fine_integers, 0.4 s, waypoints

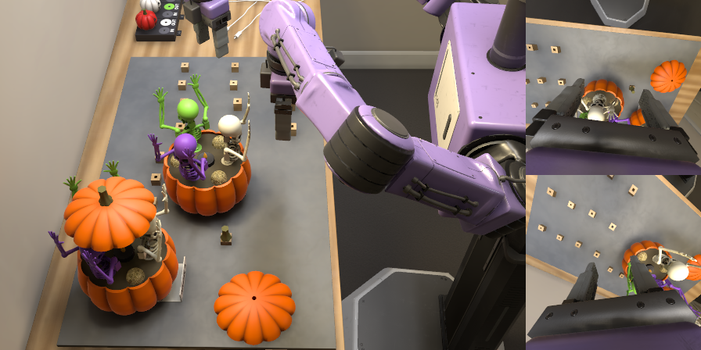R 600 -176 305, -4 -1 -100, -74 68 2, 56. L 424 15 292, 0 0 -100, 0 100 0, 94. Base. Camera 358 850 1100, 9 -64 -76, -99 -12 -2
59966,-17621,30471,12450,-28393,-46,5618,42450,1451,29181,21,-31412,0,9400,0,0,0

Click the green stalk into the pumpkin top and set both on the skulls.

59948,-17605,30485,12482,-28431,-42,5618,42431,1471,29186,20,-31422,6,9400,-3,0,-1447
